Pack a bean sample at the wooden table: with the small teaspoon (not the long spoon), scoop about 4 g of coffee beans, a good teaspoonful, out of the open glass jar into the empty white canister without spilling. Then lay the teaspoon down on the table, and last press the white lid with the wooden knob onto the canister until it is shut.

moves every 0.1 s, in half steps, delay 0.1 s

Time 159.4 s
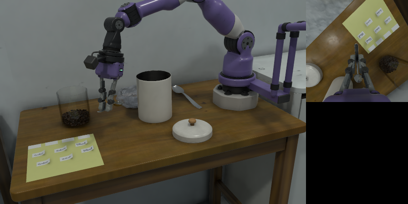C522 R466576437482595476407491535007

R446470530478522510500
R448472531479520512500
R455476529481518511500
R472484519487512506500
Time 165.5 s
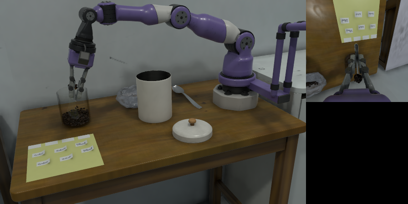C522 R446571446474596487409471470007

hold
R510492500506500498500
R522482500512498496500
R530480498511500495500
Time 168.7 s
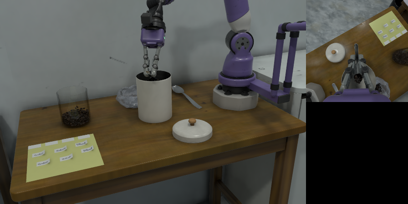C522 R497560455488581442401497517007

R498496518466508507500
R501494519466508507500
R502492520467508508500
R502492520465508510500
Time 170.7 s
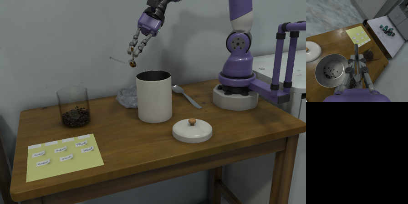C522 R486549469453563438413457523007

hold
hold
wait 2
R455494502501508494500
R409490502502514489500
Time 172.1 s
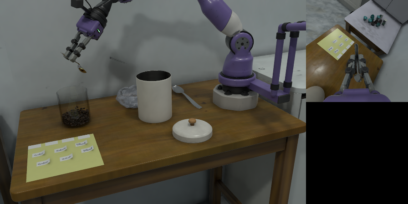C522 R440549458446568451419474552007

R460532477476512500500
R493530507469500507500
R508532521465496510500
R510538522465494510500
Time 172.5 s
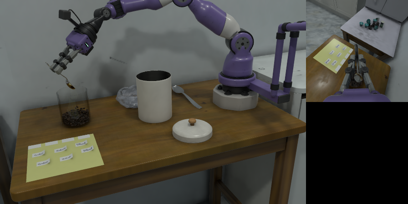C522 R434556455442557441423485561007

R509548520466494511500
R508554519468498510500
R505552514477500506500
R503550508490500502500
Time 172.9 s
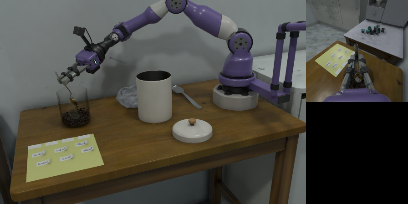C522 R436567459440536428422494562007

R501544504
R500534503500498497500
R501524502507496493500
R501516502513496491500
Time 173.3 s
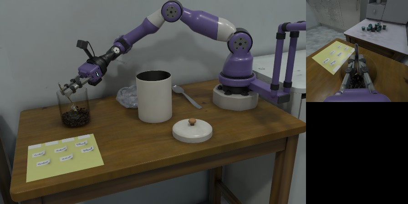C522 R436576460441535427421496561007

R501508502515496490500
R503504500514494488500
R503500500515494490500
R502500499513496491500
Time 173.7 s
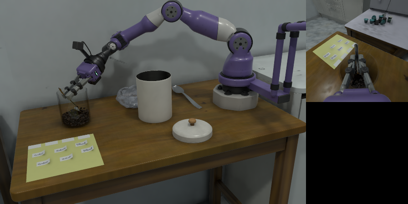C522 R436577460448547429418496557007

R500496497511496492500
R500492497511494492500
R500490497511494495500
R500492497510494498500
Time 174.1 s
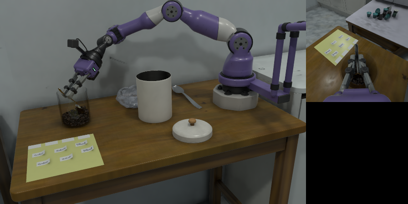C522 R437576460454557432416496554007

R502490496512492496500
R501490494512492496500
R500490490513494498500
R502490489516494499500
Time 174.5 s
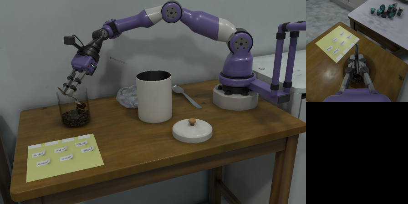C522 R437574459459564435413493549007

R502488489519492499500
R502488486522490500500
R503492483526490502500
R505494482527486503500
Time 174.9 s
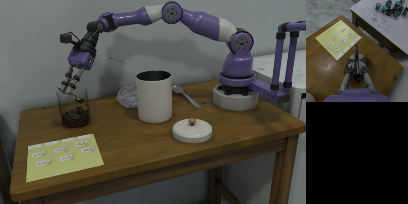C522 R437572456463574444410486541007

R507496483529484504500
R509500484531482503500
R510502486531480503500
R511504488529480504500
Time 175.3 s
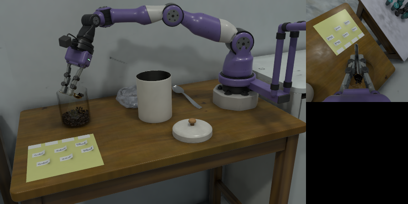C522 R439571452467585458406476525007

R511504488529478504500
R512506489529478504500
R512506489527478503500
R513504491527474503500
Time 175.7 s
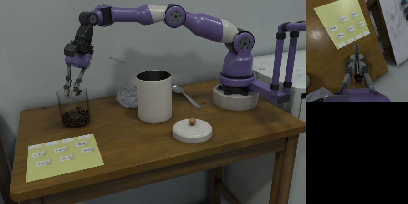C522 R442572450471592472405470502007

R514500488524472503500
R512496486522474504500
R511492488521476502500
R512490489517480500500
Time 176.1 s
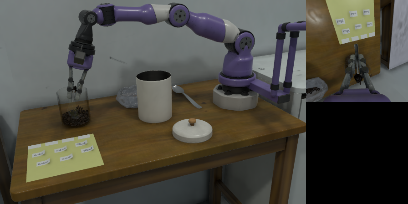C522 R445572447473595484407470477007

R507492493510490500500
hold
hold
R500502500
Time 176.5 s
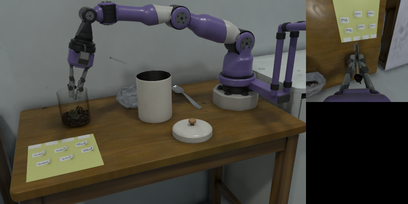C522 R446571446474596488409471469007

hold
hold
R510490500506498498500
R522482500512498496500
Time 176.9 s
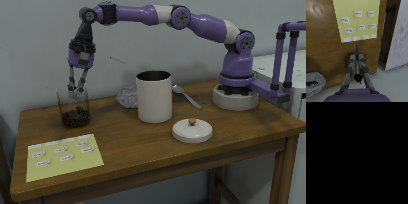C522 R446571446474596489409472469007

R529482499511500495500
R536484502510502493500
R543486502508500494500
R547488504508500494500
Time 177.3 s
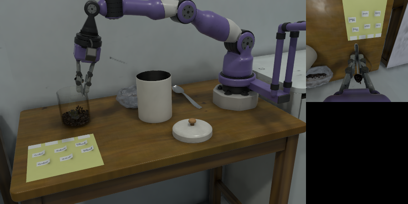C522 R453567446478597496408478467007

R549490505507502493500
R549494505504504492500
R552496505504506495500
R552496505504506495500
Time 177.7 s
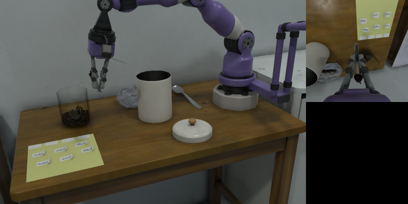C522 R464565447482598501407483468007

R552496505503506493500
R552496505503508493500
R554496504503508493500
R556496503501508494500
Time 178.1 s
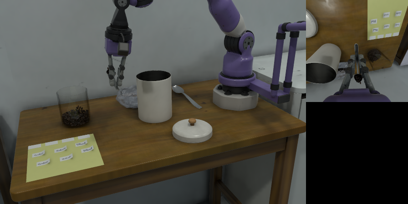C522 R476564448485599504405487472007

R554498504501510494500
R554498504501512492500
R554498504501512492500
R551498503500514493500
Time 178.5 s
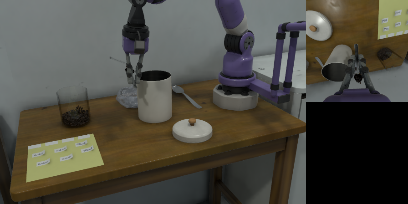C522 R488563449490599506402491480007

R547498501496516491500
R542498500492518491500
R530498501484520491500
R516496501478522493500
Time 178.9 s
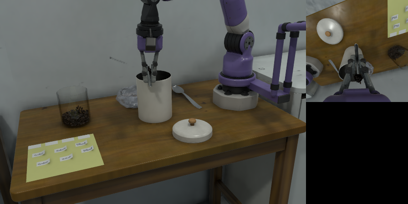C522 R498563450496600502400496492007

R502494503471518496500
R496494505467512498500
R496496508467510501500
R495496511465510502500
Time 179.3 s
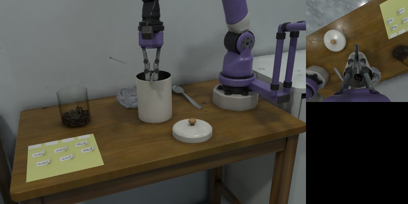C522 R498562450497598480400498505007

R495494511463510504500
R496494512466508504500
R496496515466508504500
R496496515467508506500
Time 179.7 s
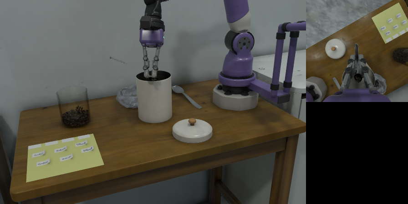C522 R498561453492589454401497513007

R499496516466508507500
R499496516466508507500
R498494518467508506500
R501494519469508507500
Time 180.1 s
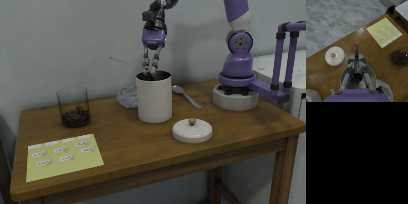C522 R497560457484573433402497520007

R501494519467508508500
R501494519467508508500
R502492520467508508500
R504492519469508507500
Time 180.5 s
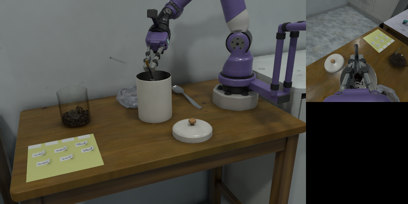C522 R497558461475552418404496528007

R501486512482510505500
R498476501498512504500
R498462490516508499500
R495452482530504494500
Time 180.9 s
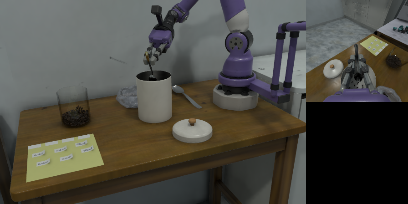C522 R497554463466543416407496535007

R494450480534502493500
R491454484533502494500
R486472507531502505500
R480494531529502517500
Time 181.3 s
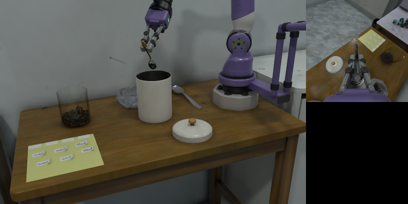C522 R496543460467565431407490535007

R480512541530500518500
R480522545531500517500
R481528550533500516500
R485538552534498513500
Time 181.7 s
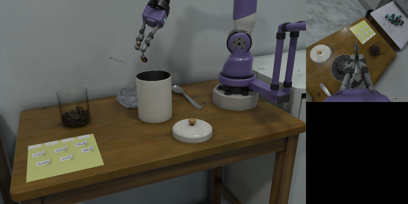C522 R491546469457573447410470531007

R489554547531498510500
R493564539526498506500
R497548527517498503500
R499522513
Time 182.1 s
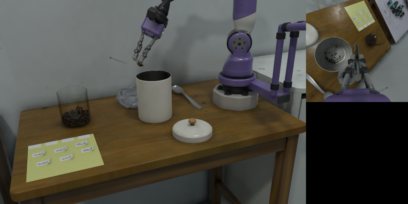C522 R489557478453580462412459522007

R500506503503500500500
R500502500
hold
hold
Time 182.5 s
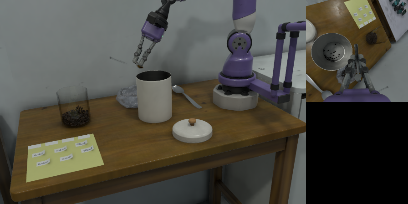C522 R489559479453580464412458521007

hold
R457482494496506501500
R415466486490512500500
R403466480487514499500
R400470475486516500500
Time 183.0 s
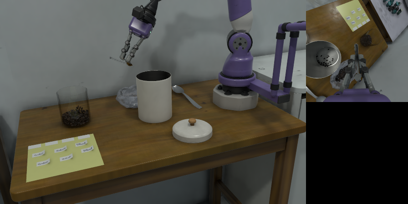C522 R477554477452579463413460528007

R399474468484518501500
R404478460481518501500
R405484451481516501500
R408490445478516500500
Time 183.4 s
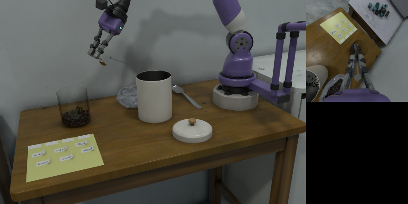C522 R455549469448575460417465543007

R413500438477518499500
R421508436476516500500
R442522452471512501500
R466534475468506500500
